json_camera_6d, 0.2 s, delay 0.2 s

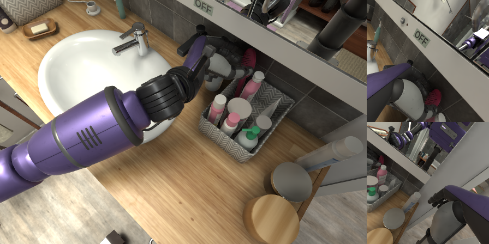R 385 164 366, -3 43 90, 66 -67 34, 168, tips 26 -18 216, 37 182 218, 7 183 219, -22 184 213, -49 181 180. L 184 -189 637, 89 0 45, 27 80 -54, 46, tips 27 -46 218, 42 -119 220, 12 -117 219, -17 -75 98, -39 -73 88. Camera 660, 3 -43 -90
{"right": {"position": [0.385, 0.164, 0.366], "rotation": [-0.748, -0.608, 0.266, 0.663, -0.666, 0.342], "gripper": 0.168, "thumb": [0.026, -0.018, 0.216], "index": [0.037, 0.182, 0.218], "middle": [0.007, 0.183, 0.219], "ring": [-0.022, 0.184, 0.213], "little": [-0.049, 0.181, 0.180]}, "left": {"position": [0.184, -0.189, 0.637], "rotation": [0.361, -0.602, -0.712, 0.274, 0.798, -0.536], "gripper": 0.046, "thumb": [0.027, -0.046, 0.218], "index": [0.042, -0.119, 0.220], "middle": [0.012, -0.117, 0.219], "ring": [-0.017, -0.075, 0.098], "little": [-0.039, -0.073, 0.088]}}

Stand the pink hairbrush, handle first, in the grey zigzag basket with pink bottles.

{"right": {"position": [0.385, 0.164, 0.366], "rotation": [-0.748, -0.608, 0.265, 0.663, -0.666, 0.342], "gripper": 0.168, "thumb": [0.026, -0.018, 0.216], "index": [0.037, 0.182, 0.218], "middle": [0.007, 0.183, 0.219], "ring": [-0.022, 0.184, 0.213], "little": [-0.049, 0.181, 0.180]}, "left": {"position": [0.170, -0.192, 0.622], "rotation": [0.347, -0.593, -0.727, 0.274, 0.805, -0.526], "gripper": 0.055, "thumb": [0.026, -0.042, 0.218], "index": [0.041, -0.122, 0.219], "middle": [0.011, -0.122, 0.219], "ring": [-0.017, -0.072, 0.107], "little": [-0.037, -0.067, 0.098]}}
